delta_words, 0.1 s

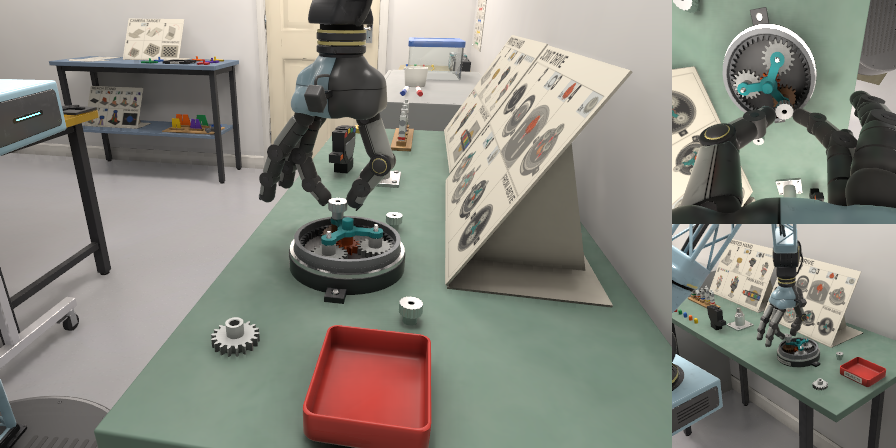R 7 221 617, 0 100 0, -93 0 36, 22, tips 0 -23 175, 30 94 176, 0 22 178, -30 95 176. Camera 313, 0 40 92, 100 -1 0

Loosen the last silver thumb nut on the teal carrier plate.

R left 1 up 2 cw 16 open 3t500497500i500504498m500503499r500504498
